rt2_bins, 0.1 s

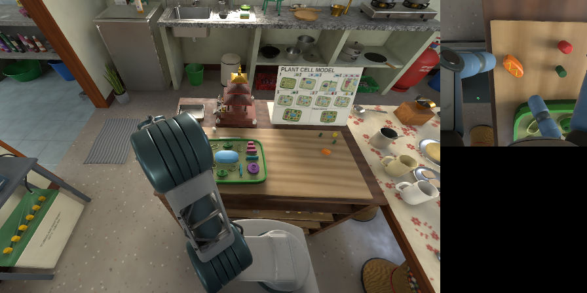R 357 348 78, -1 -1 -100, 69 -72 0, 65, tips 0 -42 158, 124 0 138, 0 42 158, -124 0 138. Base. Camera 14 163 741, 60 0 -80, 0 -100 0

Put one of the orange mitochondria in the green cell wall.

0 128 128 128 128 128 128 152 128 128 128 128 128 128 128 128 128 128 128 128 128 128 128
